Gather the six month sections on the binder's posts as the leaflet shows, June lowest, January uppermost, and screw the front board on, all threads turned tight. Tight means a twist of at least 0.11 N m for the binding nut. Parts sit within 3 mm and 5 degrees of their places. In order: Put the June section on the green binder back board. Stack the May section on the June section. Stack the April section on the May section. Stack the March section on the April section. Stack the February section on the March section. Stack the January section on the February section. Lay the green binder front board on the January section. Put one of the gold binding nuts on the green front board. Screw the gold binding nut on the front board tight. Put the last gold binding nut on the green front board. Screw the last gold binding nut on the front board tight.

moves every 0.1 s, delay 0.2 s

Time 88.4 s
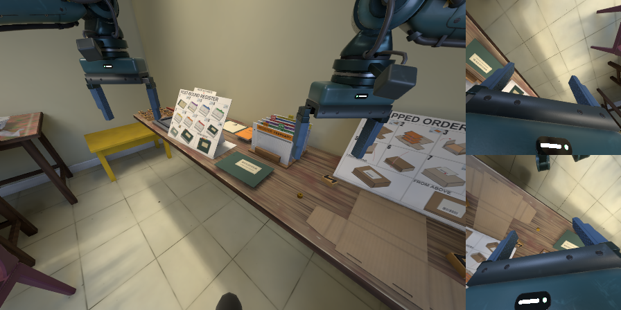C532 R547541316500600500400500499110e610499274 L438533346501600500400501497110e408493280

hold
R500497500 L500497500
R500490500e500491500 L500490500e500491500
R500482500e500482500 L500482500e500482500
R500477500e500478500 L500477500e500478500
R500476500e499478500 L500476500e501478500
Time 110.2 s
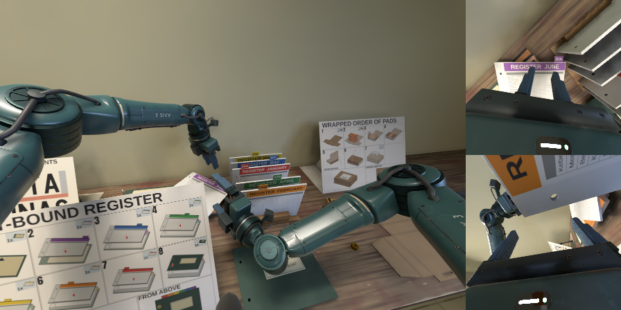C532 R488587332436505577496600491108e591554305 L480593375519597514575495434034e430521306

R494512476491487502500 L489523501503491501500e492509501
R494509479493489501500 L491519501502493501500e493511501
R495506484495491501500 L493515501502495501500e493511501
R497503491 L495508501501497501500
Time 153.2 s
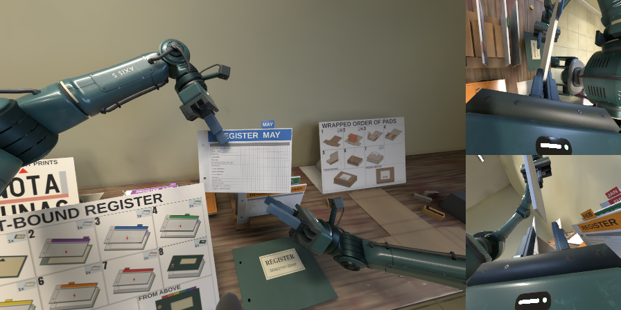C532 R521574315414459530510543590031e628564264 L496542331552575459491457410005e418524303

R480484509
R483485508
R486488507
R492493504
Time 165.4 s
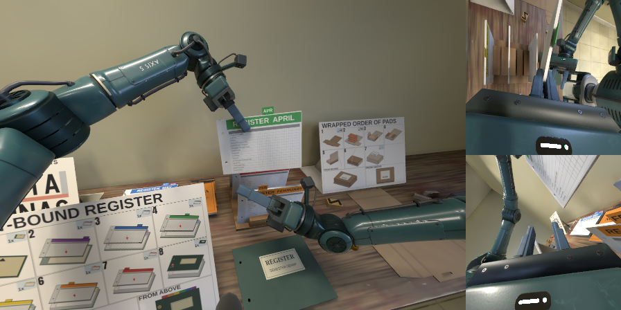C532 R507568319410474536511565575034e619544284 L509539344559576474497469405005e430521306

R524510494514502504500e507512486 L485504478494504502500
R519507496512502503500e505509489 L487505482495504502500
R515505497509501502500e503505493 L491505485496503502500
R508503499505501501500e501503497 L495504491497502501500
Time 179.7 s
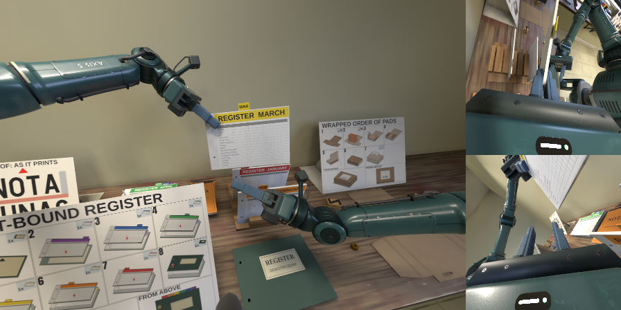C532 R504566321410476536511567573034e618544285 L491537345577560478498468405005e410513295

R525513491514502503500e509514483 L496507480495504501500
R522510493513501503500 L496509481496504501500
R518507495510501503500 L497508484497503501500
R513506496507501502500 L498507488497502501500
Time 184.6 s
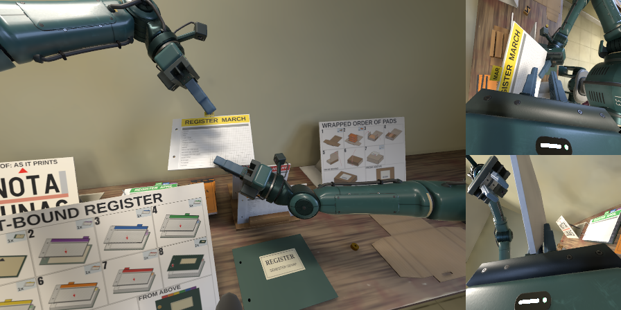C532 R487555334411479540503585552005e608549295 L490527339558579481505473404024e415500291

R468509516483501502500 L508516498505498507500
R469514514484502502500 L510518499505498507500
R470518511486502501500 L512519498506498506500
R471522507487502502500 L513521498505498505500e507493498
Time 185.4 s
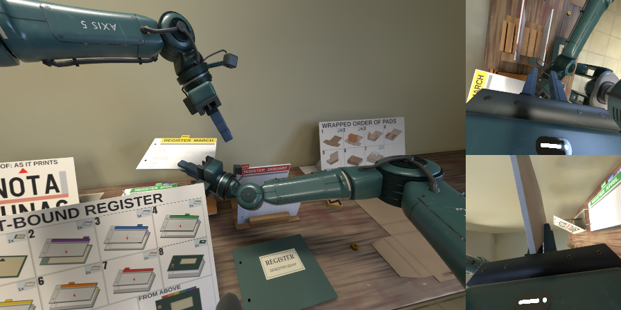C532 R461569342413493549498599511005e581553309 L500544338544590498514490402024e420496289

R476535494497497502500 L517528498504499503500
R474534496498496501500 L518527497503499502500
R471532497499496499500 L518526497503499501500
R466529498499496497500 L517525497503499500500
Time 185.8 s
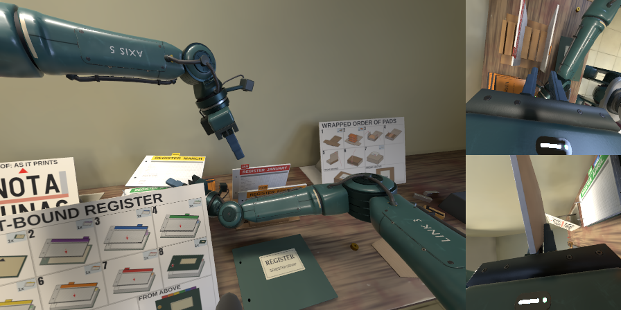C532 R450584340412493546495600505005e571565308 L508556337540592503516496401024e426496292

R461527500499497496500 L517524497e514501505
R460525503499497495500 L516522497501500499500
R462525506498496493500 L515520497501500499500
R467523509498496493500 L513517496501500499500
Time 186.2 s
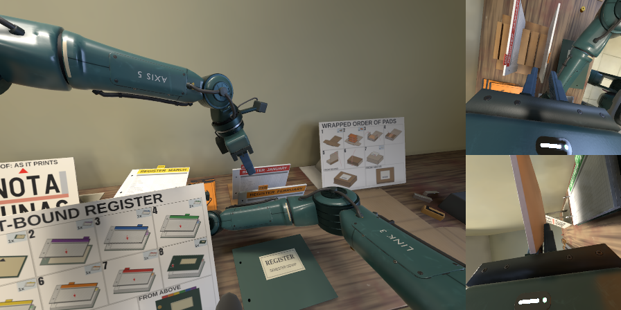C532 R433597339409499541500600503005e554572307 L516566336540591506517499401024e432498294

R472522511499497493500 L510514496501500499500
R482517510500498495500 L507510498
R492508506 L503505499
R499501503500500499500
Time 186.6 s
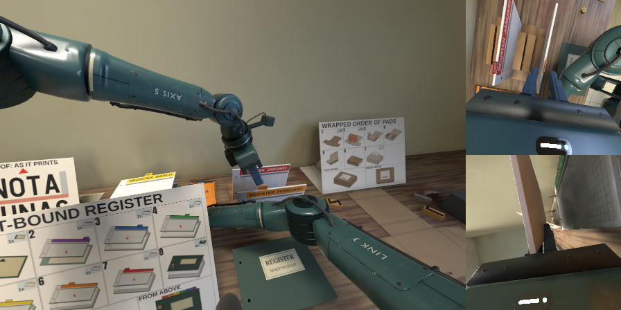C532 R421606343407508536509600501005e541575303 L520573334541591507517500401024e436499296

R501499501
hold
hold
hold
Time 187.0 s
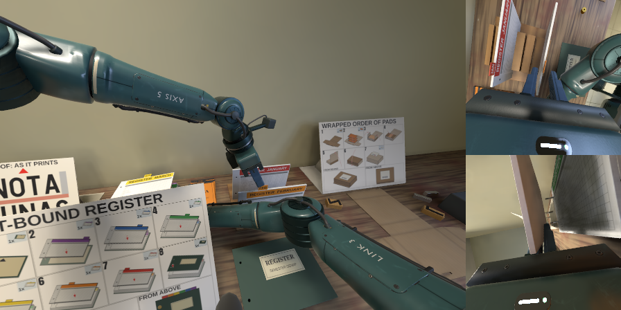C532 R421607344407509536510599501005e540575303 L520573334541591507517500401024e436499296

hold
R500502500501500499500
R500504499501499498500
R500506499
R501506500
R500506500
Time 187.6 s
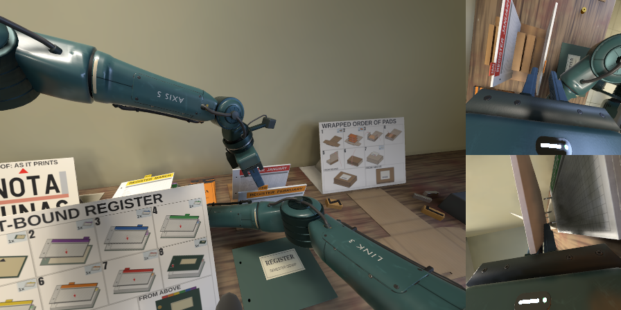C532 R421608344407511535512599502005e540575303 L520573334541591507517500401024e436499296

R500505500
hold
hold
hold
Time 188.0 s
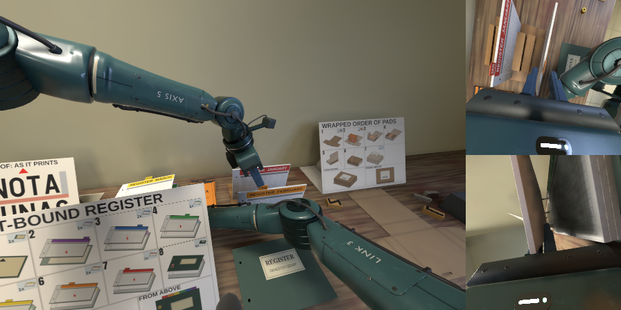C532 R421610344407511535512599502005e539576302 L520573334541591507517500401024e436499296

R500500500500500499500 L501507500
R500501500 L502515500
R500502500499500499500 L502521500
R500502500499500499500 L501523500
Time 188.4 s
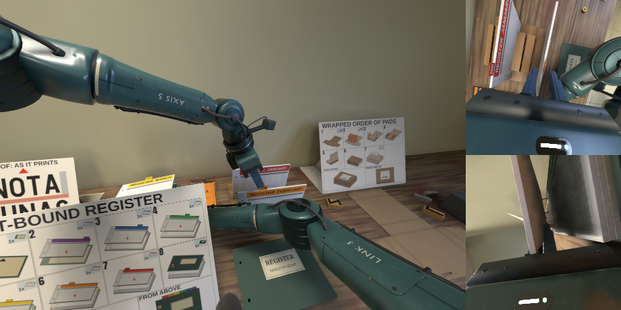C532 R421610344407512535513599501005e539576303 L521575334541591507517500401024e436500296

R499501499499500499500 L500524500
R499501500499500499500 L500523500
R500501500499500499500 L500520500
R500501499499500499500 L500515500
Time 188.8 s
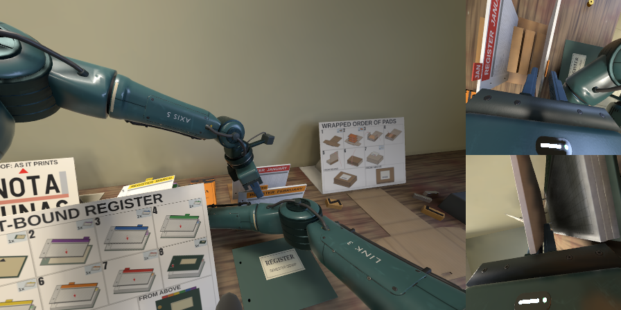C532 R421611344407514535515599500005e539575302 L521585334541591507517500401024e438504299

R500501499 L500508500
R500500500
hold
R500500500500500500532 L500500500500500500476
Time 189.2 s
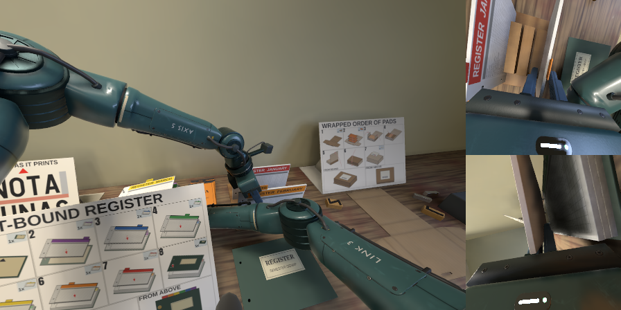C532 R421612344408516535516599498005e539575302 L521590334541591507517500401024e439506301

hold
hold
hold
hold
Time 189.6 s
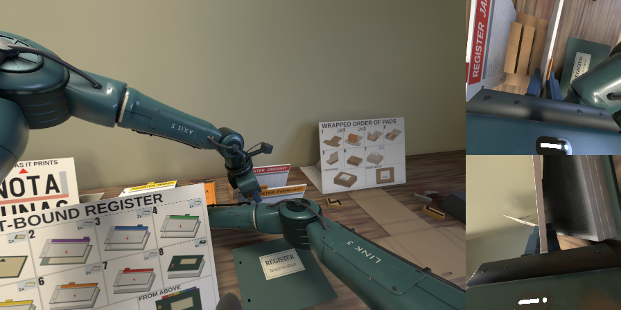C532 R421612344408516535516599498022e539575302 L521590334541591507517500401005e439506301

hold
hold
hold
R503500497 L500495500
R506500494 L500488500
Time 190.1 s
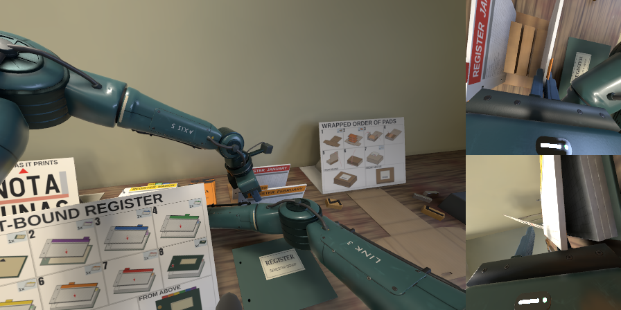C532 R421612344408515535516599498037e539575302 L521590334541591507517500401005e439506301

R509500491 L500479500
R511500489 L500473500e496488492
R513499487 L501470502500501499500e495489492
R514498486 L501469504500501498500
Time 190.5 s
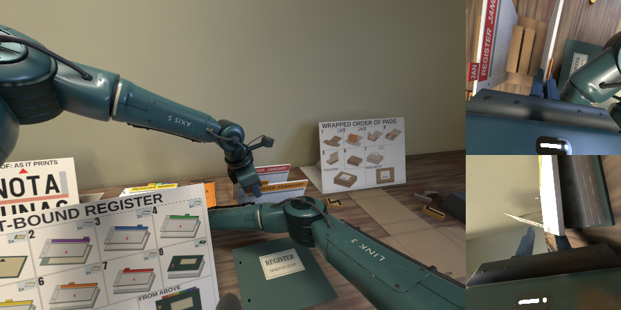C532 R425612340408515535516599498037e544574304 L521582334541591507517500401005e438503299

R516488491502499500500 L501469505499501498500
R517477496504497501497 L501470506499501498500
R520473498507496501500 L501471506499502498500
R523474498509497502500 L500471505498502498500
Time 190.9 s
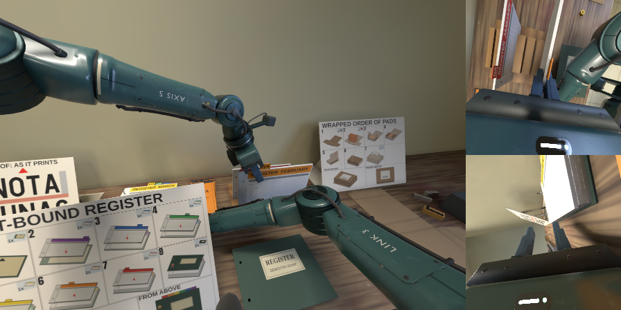C532 R431606336407514534515599502034e552568308 L521569336543590505515499401005e435500297

R529478498511498504500 L499472505497502498500
R534482496513498505500 L497474504497502498500
R539485495514499505500 L496476502496503498500
R542486493516500505500 L494477500495503498500
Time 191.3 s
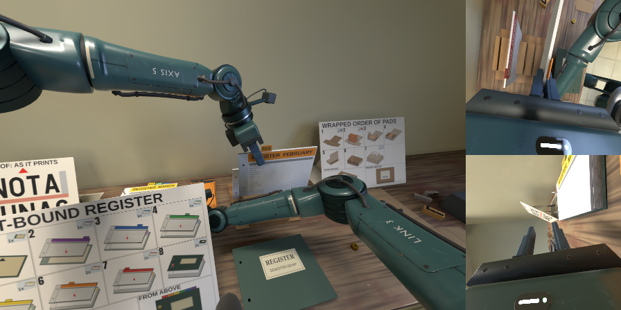C532 R442598336406506533512598516034e561564309 L521558338546589501512495401005e434500297

R544488491517501505500 L492480498494503498500
R547490490517501505500 L490481497494503499500e496499499
R549489489518501505500 L488483497494503499500e496499499
R550488487518502505500 L487486496493503499500e495501500
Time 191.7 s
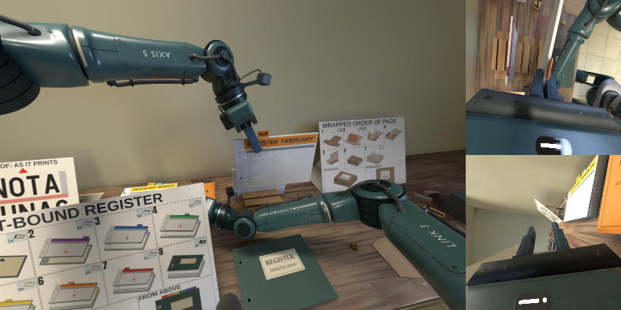C532 R463592332406490533505591542034e584565305 L517548338548587491507486401005e432501296

R550487486518503504500 L485489496492504499500
R550487485518503503500e539492479 L484491496493504499500
R550487485518503502500e537488478 L483493495493504499500
R548486485518504502500e535487476 L483494494493504499500
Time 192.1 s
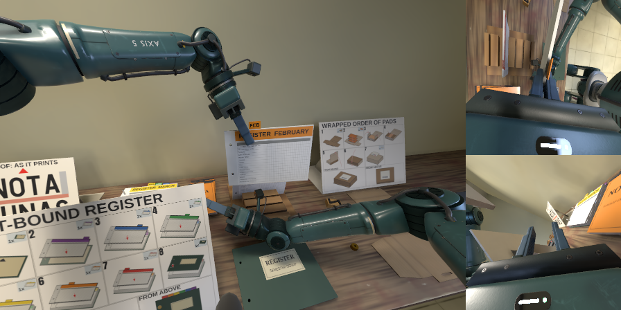C532 R483587327408478532503579562034e597564299 L511543336548586480502477403005e430502297

R546485485517504502500 L483496494492504500500
R544485486516503502500 L483498495493504500500
R540486487515503501500e529494468 L483500495494503500500
R535487488514503501500 L485501494494503500500
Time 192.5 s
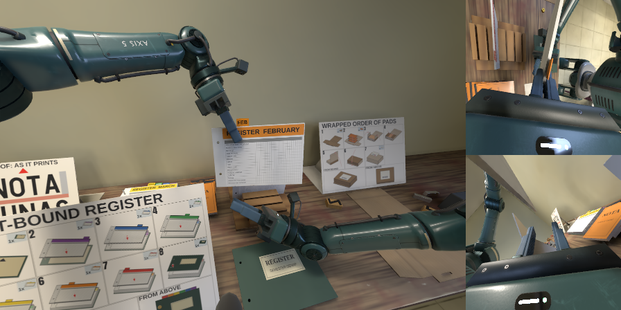C532 R506580319410467530506558581034e617557285 L503541333547582467495465406005e426505297

R529490490511503501500 L487501495495503500500
R522492494508502501500 L490501497496502500500
R512495497504501500500
hold
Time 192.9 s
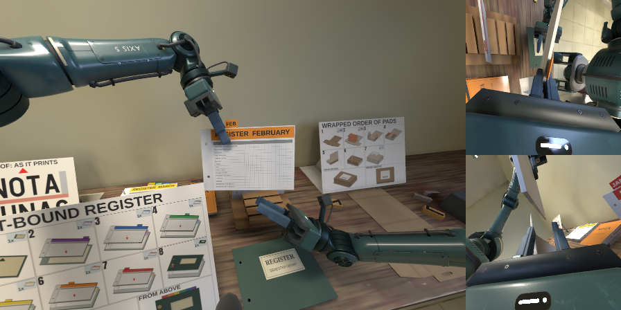C532 R519575315412462528509544589034e625555274 L497542331545579459492458409005e423506298

L500500500
hold
hold
R499493504501500501494
R496486508501501502488
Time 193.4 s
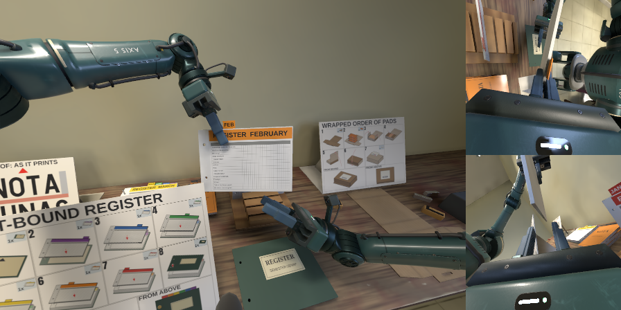C532 R520575315412462527509543590034e626554273 L497542331545579459492458410005e423507298

R489483509
R483484508
R483487508
R486490506
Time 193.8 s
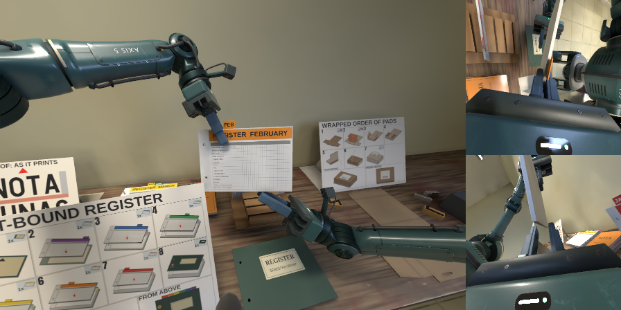C532 R516568319413460528509542590022e624554276 L497542331545579459492458410005e423507298

R493495503
R498498501
R500500500
R500500500500500500478
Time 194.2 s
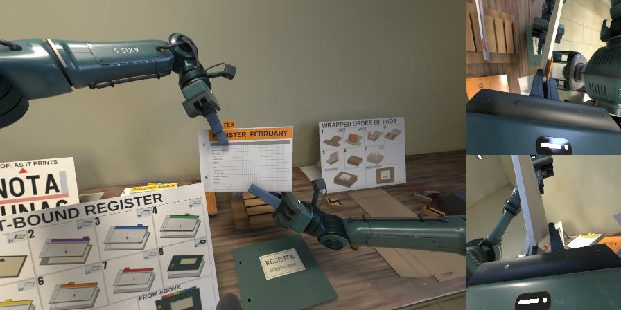C532 R512565320413460528509542590022e622554278 L497542331545579459492458410005e423507298

hold
hold
hold
hold
hold
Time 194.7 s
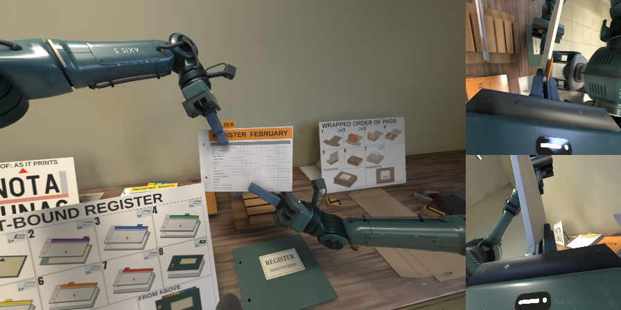C532 R512565320413460528509542590005e622554278 L497542331545579459492458410005e423507298

hold
hold
L500500500500500500519
hold
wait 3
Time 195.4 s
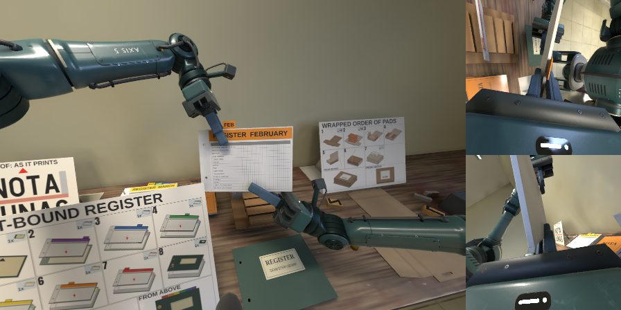C532 R512566320413460528510542590004e622554278 L497542331545579459491458410021e423507298

hold
L500495502
L500486506
L500477510
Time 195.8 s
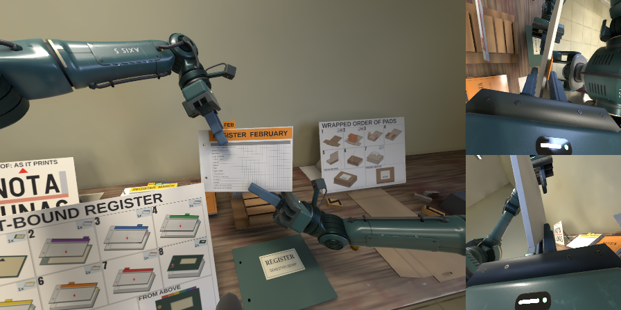C532 R512565320413460528510542590004e622554278 L496542331545579459491458410024e423507298

L500472513
R499500500500499500500 L501474514501500500500
R498501500499499500500 L503481513503499500500
R494503501498499500500e497498506 L505490513504497499500
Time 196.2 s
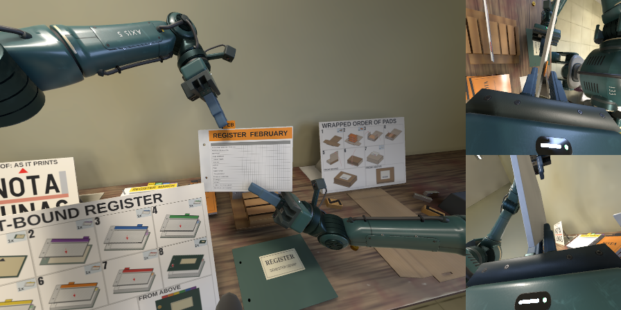C532 R512565320413460528509542590004e622554278 L496531336545579459492458410024e429505299

R489506503496499499500 L506498513505496499500
R483508505494498499500 L507505513506496500500
R476511508491497499500 L509511513507497500500e503498499
R469513510489497499500 L511515512507497500500
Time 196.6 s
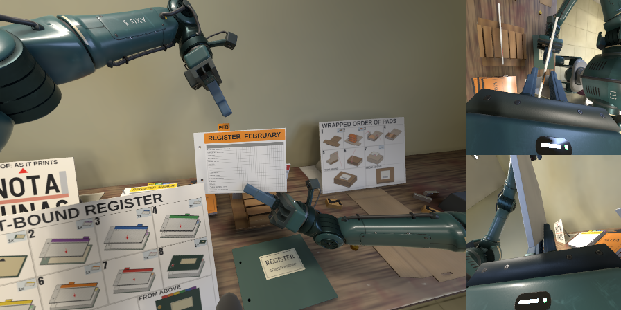C532 R507568321412462528508548588004e619555282 L499529342547582467496465406024e435504299

R463514512487497498500e473510525 L512519512506496500500
R460515513485496498500e469509526 L512522513506496500500
R457516514484496498500e465509526 L512525513507496500500
R455517515484496498500e463510524 L513526513507496500500
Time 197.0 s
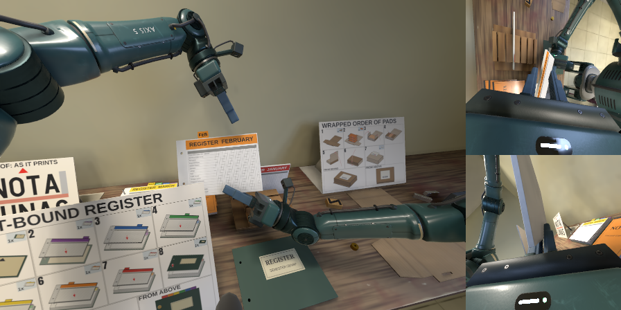C532 R494573326410469530505561579004e612558290 L503535347549584476500473404024e436504299

R453517515483496498500e460511522 L513527513507496500500
R452518515482497497500e459511519 L513528512507496500500
R451519514482498497500e457510517 L513529511506497500500
R450519514483498497500e456510514 L513529511506497500500
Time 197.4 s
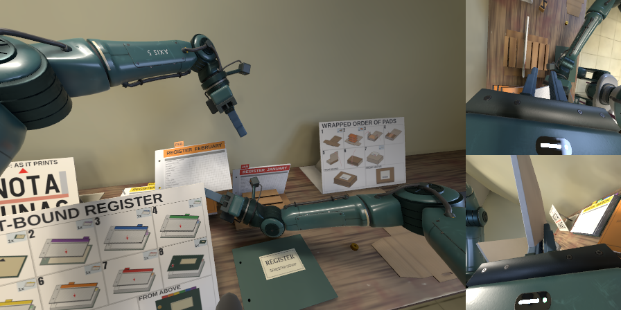C532 R474580332407479531502579561004e596562300 L509547353549586488506483402024e436507301

R451519513483498497500e454510511 L513529510506497500500
R453518512483499497500e455507508 L512527510506497500500
R454519511484501497500e455507505 L511525509505497500500
R456519511485501497500 L510523508505497500500
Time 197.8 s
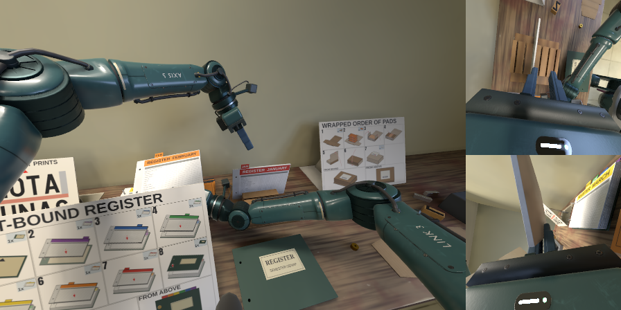C532 R450589338406492532504593535004e572567308 L515561358549587499511492401024e438511303

R458519509485502497500 L509522506504497500500
R462519507487503497500 L508518505503498500500
R466520505489503497500 L507514504503499500500
R472520505491503498500 L504509503
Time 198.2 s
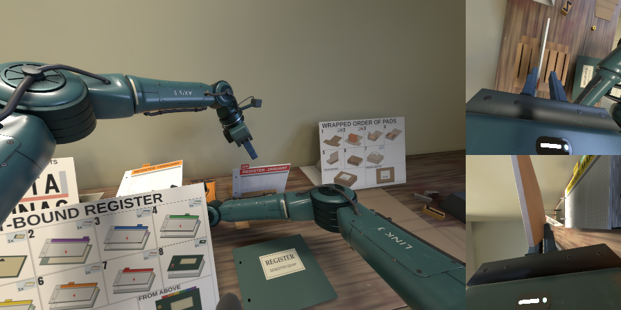C532 R431597342406504535509599514004e553570307 L520570361549587506515498401024e441514305

R478519503493503498500 L501504501
R486514502495503498500
R494506501
hold
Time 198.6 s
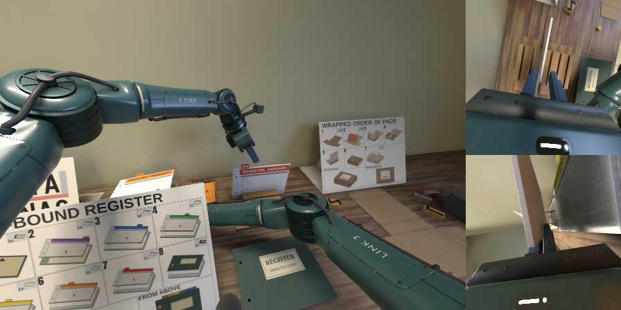C532 R421605343408511537512599502004e541573304 L521573362549587507515500401024e442515305

hold
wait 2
R501504500
R502508501
R501508501
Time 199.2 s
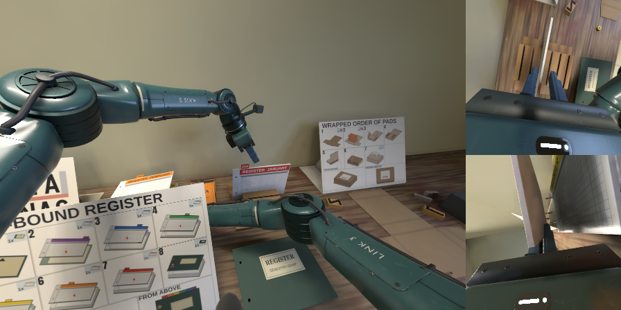C532 R421605343408511538513599501004e540573304 L521573362549587507515500401024e441515305

R500506500
R500505499
R500505500
hold
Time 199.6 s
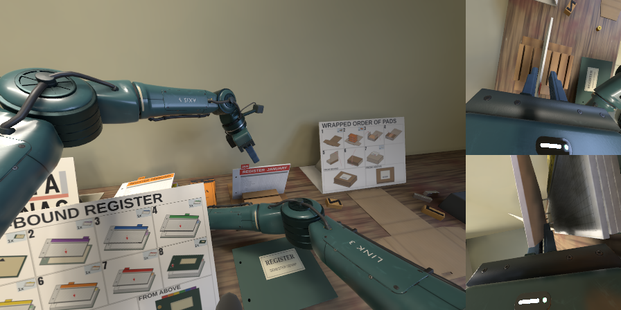C532 R421609343408511538513599501004e540576302 L520573362549587507515500401024e441515305

hold
R500500500501500500500
hold
hold
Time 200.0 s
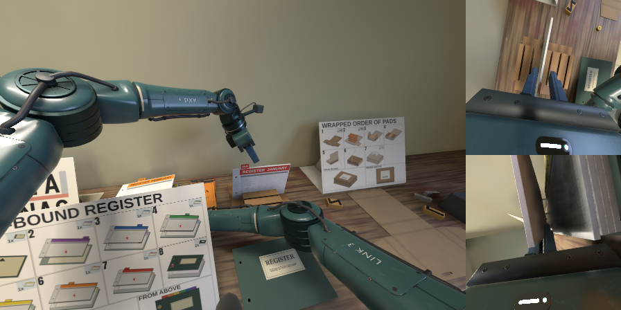C532 R421610343408511538513599501004e540577302 L520573362549587507515500401024e441515305

L501508500
R500500500499500500500 L502516500
R500501500 L501521500
L500523500
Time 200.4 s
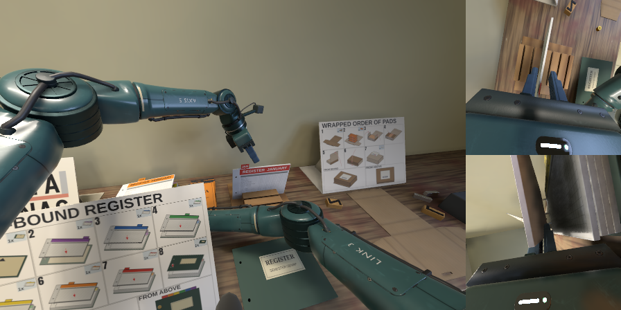C532 R421610343408511538513599502004e540577302 L521575362549587507515500401024e442517306

R500501500500500499500 L500524500
R500501500499500499500 L500523500
R500501500 L500520500
R500501500499500500500 L500516500
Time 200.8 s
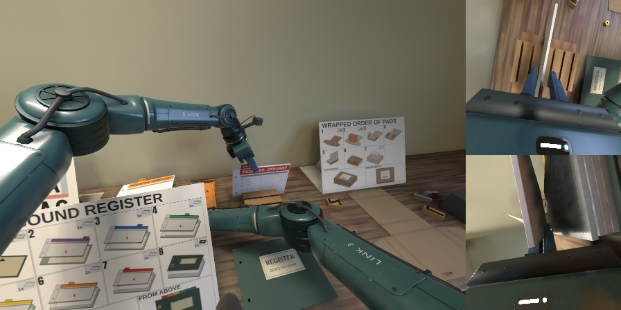C532 R421611343408513538514599501004e540577302 L521585362549587507515500401024e442522307

L500508499
L500502499
hold
R500500500500500500527 L500500501500499500476
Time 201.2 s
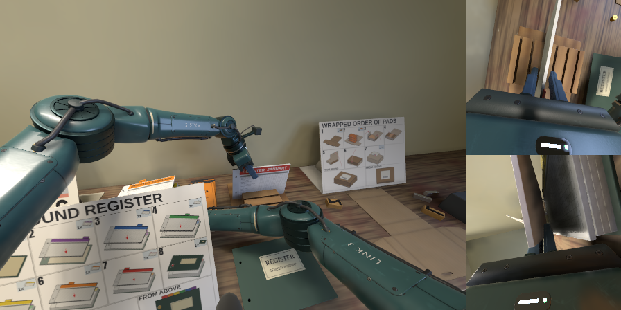C532 R421611343408513538514599499004e540577302 L521590362549587507515500401024e442524308

hold
hold
hold
hold
